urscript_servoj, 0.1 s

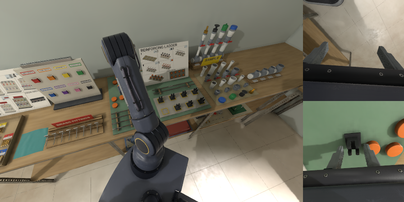R joints 16 35 -33 103 9 24 -10, 394 -495 55, 13 -11 -99, 63 78 0, 44. L joints 15 -5 -3 113 -21 66 -11, 316 363 263, 0 0 -100, 0 100 0, 110. Torso joints 521. Base. Head -66 54. Camera 2 -67 745, 24 -53 -81, -91 -41 0
servoj([0.2736, 0.6037, -0.5792, 1.7948, 0.1558, 0.4153, -0.1710]) # right
rq_move(152) # right
servoj([0.2653, -0.0811, -0.0567, 1.9741, -0.3668, 1.1601, -0.1891]) # left
rq_move(0) # left
set_torso([0.521])
set_base([0.000, 0.000, 0.0000])
set_head([-1.1477, 0.9502])

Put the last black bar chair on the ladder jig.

servoj([0.2927, 0.6278, -0.5615, 1.7964, 0.1659, 0.3835, -0.1774]) # right
rq_move(151) # right
set_base([0.000, 0.000, 0.0004])
